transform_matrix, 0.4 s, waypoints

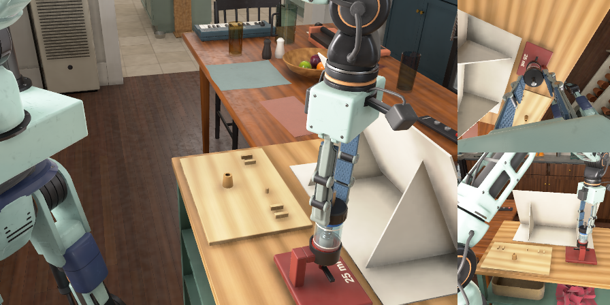R 623 123 167, -1 1 -100, -14 -99 -1, 47. Base. Camera 770 -431 566, -43 75 -50, 87 50 1
matrix: 0.990 -0.142 -0.010 0.623 -0.142 -0.990 0.007 0.123 -0.011 -0.005 -1.000 0.167; gripper: 0.047
base: 0.000 0.000 0.000

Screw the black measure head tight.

matrix: 0.506 -0.863 -0.007 0.624 -0.863 -0.506 0.002 0.123 -0.005 0.005 -1.000 0.166; gripper: 0.042
